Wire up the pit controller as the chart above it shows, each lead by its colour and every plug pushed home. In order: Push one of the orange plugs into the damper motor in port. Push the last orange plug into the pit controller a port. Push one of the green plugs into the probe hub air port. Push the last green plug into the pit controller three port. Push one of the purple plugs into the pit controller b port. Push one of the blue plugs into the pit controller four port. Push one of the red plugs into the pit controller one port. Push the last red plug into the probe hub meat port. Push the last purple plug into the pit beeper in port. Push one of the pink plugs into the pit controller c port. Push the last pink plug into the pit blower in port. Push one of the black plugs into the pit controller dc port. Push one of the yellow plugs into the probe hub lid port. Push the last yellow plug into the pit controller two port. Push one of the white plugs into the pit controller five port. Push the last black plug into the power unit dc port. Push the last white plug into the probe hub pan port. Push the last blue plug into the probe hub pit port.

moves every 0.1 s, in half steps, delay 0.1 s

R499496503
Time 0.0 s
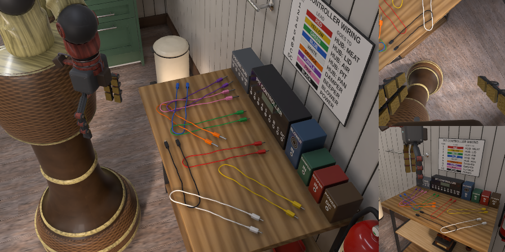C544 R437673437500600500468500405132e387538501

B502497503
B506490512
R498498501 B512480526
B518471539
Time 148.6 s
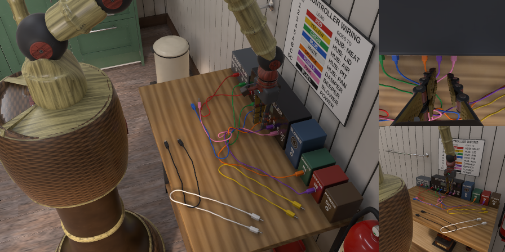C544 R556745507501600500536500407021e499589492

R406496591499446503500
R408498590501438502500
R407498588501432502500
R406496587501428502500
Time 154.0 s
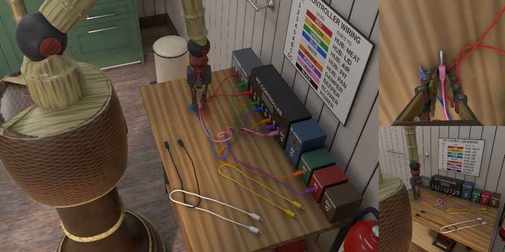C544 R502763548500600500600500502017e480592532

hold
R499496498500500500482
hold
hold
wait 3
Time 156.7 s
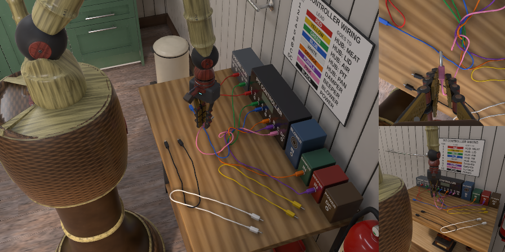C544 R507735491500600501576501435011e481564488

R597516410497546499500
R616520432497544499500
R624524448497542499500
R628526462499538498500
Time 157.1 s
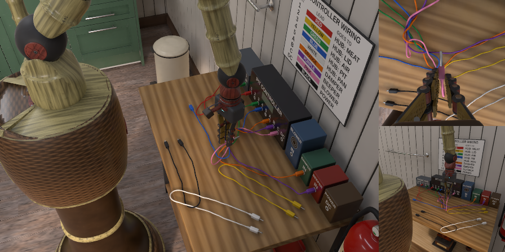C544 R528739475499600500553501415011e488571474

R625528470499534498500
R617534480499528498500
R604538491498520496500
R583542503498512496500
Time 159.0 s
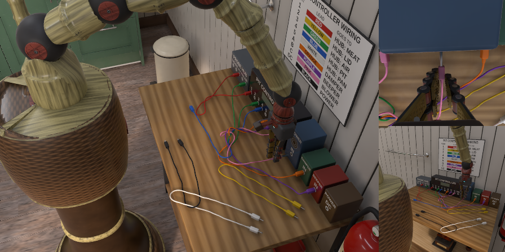C544 R566754471500600500529500404011e504600471

R509496505
R509496505
R511496504
R509496505
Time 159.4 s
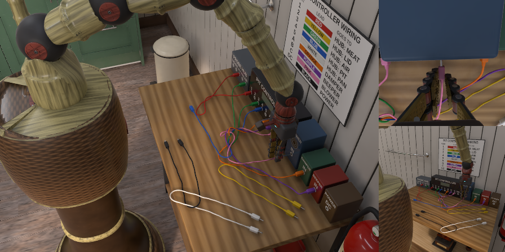C544 R568754472500600500530500405011e504601471

R509496505
R509498505
R509498505
R509496505
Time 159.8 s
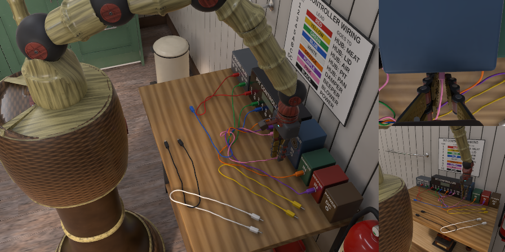C544 R570754472500600500530500405011e505602472

R509496505
R512498506
R516498506
R514498507
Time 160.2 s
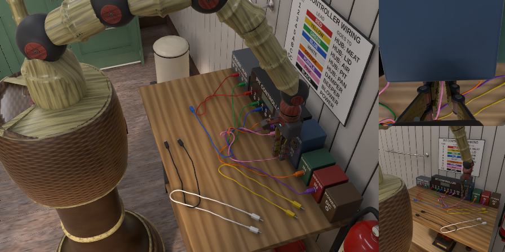C544 R572754473500600500530500405011e505603472

R513498505
R516496506
R520496506
R523496507
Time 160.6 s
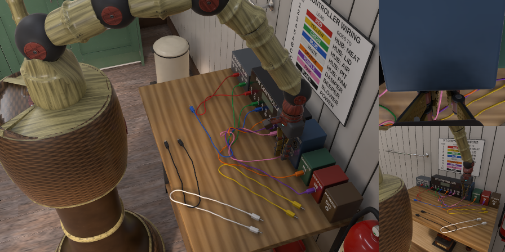C544 R573754473499600500530500405011e506605473

R520496506
R519496507
R519496507
R524496509
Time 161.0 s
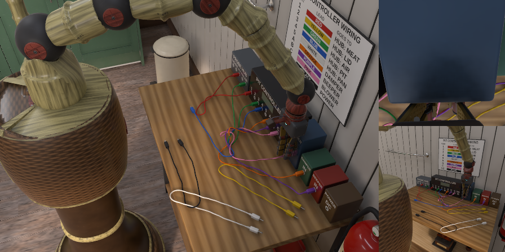C544 R575754474498600500531500405011e506607473

R498498501499500498500
R498496501500500496500
hold
hold
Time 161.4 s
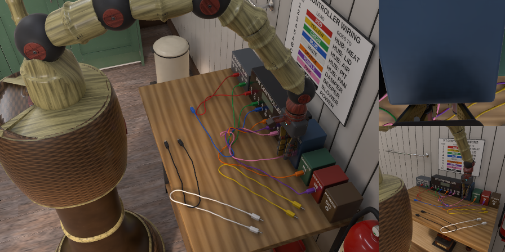C544 R575754474498600499531500405011e506607473

hold
hold
R496494502503500496500
R494494501
R493494499501500497500
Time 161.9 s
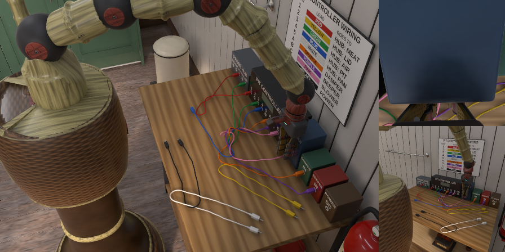C544 R575754474499600500531500405011e506606473

hold
hold
R496494500
hold
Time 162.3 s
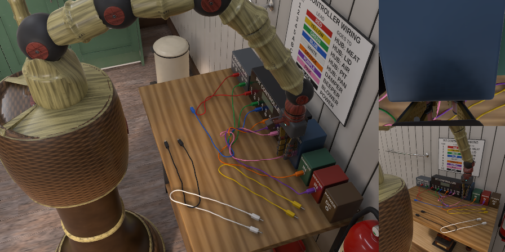C544 R575754474500600500531500405011e506605473

hold
hold
R496494500500500500514
R496494500500500500510
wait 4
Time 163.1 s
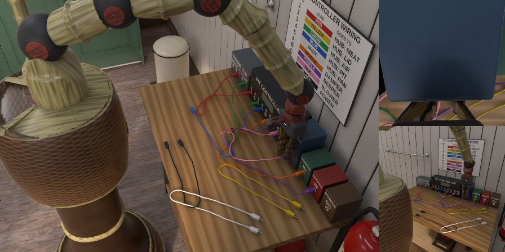C544 R575754474499600500531500405014e506605472

hold
R491484500
R479464499499500498506
R453450504499498498500
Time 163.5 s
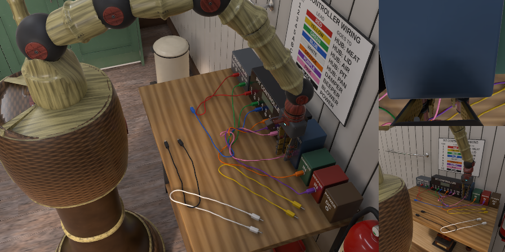C544 R575754474499600500531500405021e505605472

R422448513500492500500
R396464523500476500500
R384478531500458500500
R377494534499440503500
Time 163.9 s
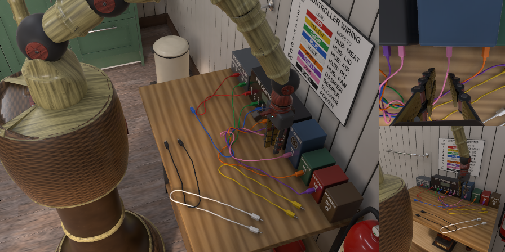C544 R562745476501600500537500407027e499590474

R381496534499430503500
R385498532499424503500
R393498531501422502500
R396498529501422502500
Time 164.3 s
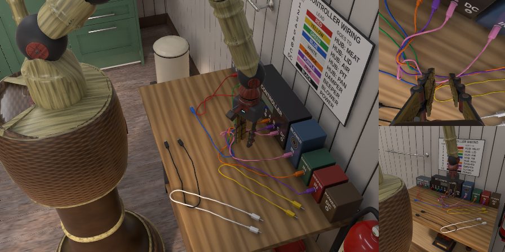C544 R538744482501600500574499433027e493580479

R398498528501422502500
R396496527501422502500
R396496529501422502500
R390498530500424500500
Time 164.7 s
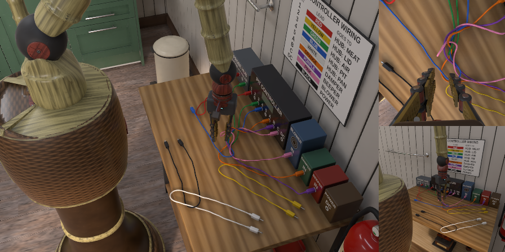C544 R517744488501600500598499482027e488575484

R387500532498426501500
R388508529501436502500
R400518527501448502500
R424534518500466500500
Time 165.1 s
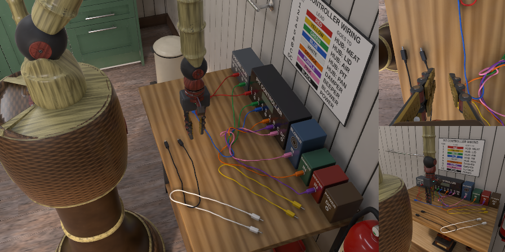C544 R496745494501600500595499532027e483572491

R451544510500480500500
R477542502500490500500
R493532499
R499516498
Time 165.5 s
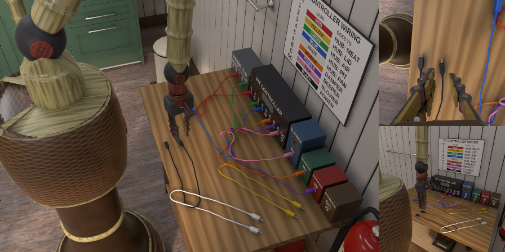C544 R484753497500600500588500548027e484580497

hold
hold
hold
R499498498
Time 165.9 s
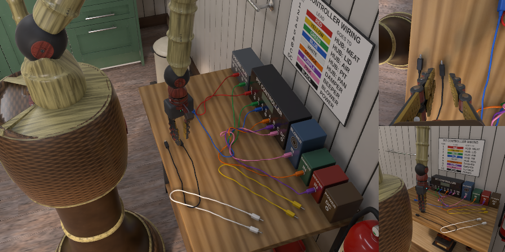C544 R484756497501600500588500548027e485582497

R501498497
R502498495
R500498496
hold
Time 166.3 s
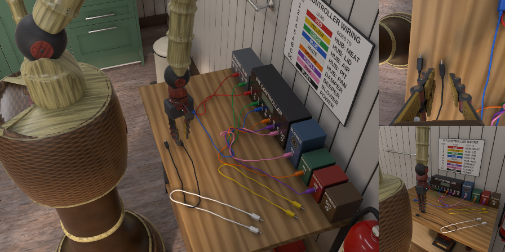C544 R485756497501600500588500548027e485582497

hold
hold
R501510497
R502522495
R502524495
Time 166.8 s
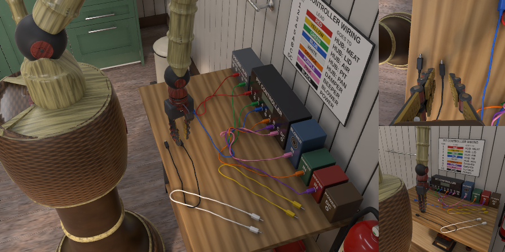C544 R485756497501600500588499548027e486583497

R501518497
R499514498500500500500
R496512497500500500472
R499506498
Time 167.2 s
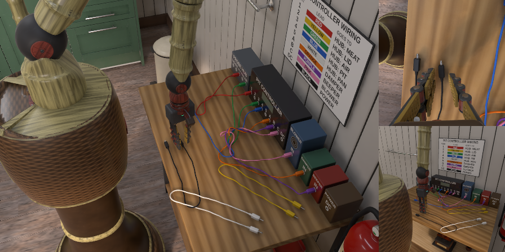C544 R485761497500600500588500548027e488588497

hold
hold
hold
hold
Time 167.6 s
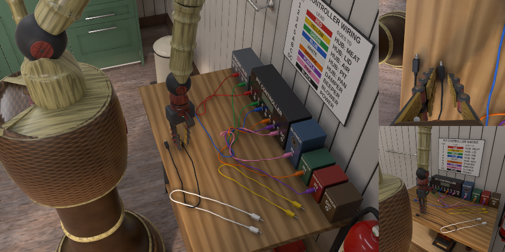C544 R485762497500600500588500548020e488589497

hold
hold
hold
hold
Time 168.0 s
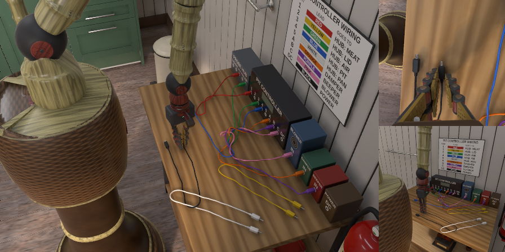C544 R485762497500600500588500548011e488589497

R499494498
R499476498
R503452496500502500500
R522424494500518500500
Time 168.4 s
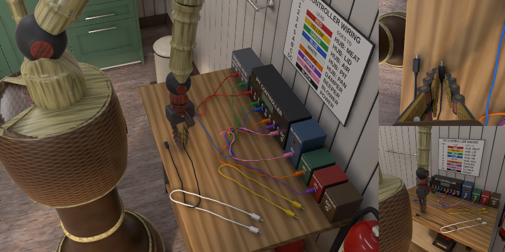C544 R485761497500600500588500548011e488588497

R545412492501538502500
R578430487501558502500
R601458483501570502500
R611484483500578500500
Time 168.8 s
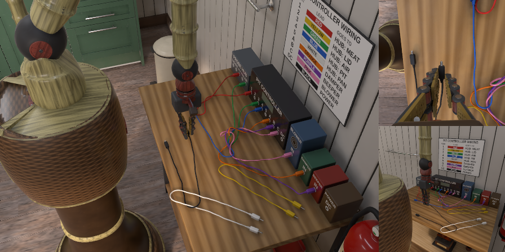C544 R493746495500600500596500527011e482574492

R610494484500582500500
R599498484500584500500
R596494483499584498500
R596494483499582498500
